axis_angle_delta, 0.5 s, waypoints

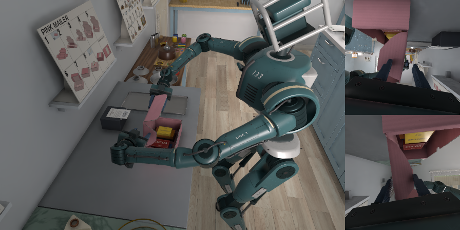R 520 -96 168, 23 90 -37, -97 18 -15, 54. L 572 93 171, -25 -90 -36, 94 -32 15, 54. Base. Camera 440 847 869, 0 -78 -62, -100 0 0

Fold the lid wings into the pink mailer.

right position: 0.0 0.0 0.0; rotation: 0.24 0.01 -0.97 0.1; gripper: 8.5
left position: 0.7 3.5 0.4; rotation: 0.00 0.38 0.92 4.8
base: 0.0 0.0 0.0
